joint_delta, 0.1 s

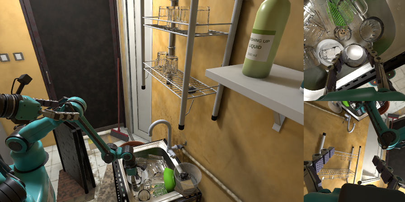R joints 48 -45 57 60 80 96, 308 -159 1467, 75 44 -50, -50 86 1, 116. L joints -22 59 154 0 80 -5, 581 -43 798, 15 -7 -99, -44 -90 0, 62. Torso joints 219. Camera 366 -763 1792, 36 80 -48, 92 -40 1

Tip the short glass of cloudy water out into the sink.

L501420437500498499490
